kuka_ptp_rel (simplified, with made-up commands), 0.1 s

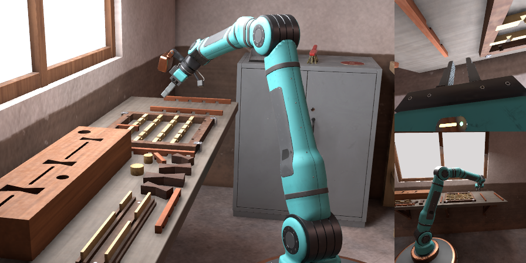R joints 65 20 87 41 55 -74, 532 -735 92, 64 -11 -76, 17 99 1, 28. Camera 369 1407 546, 2 -96 -28, -100 -2 1

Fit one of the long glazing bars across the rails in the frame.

PTP_REL {A1 1.29, A2 1.55, A3 -2.36, A4 -0.08, A5 1.42, A6 -0.51}
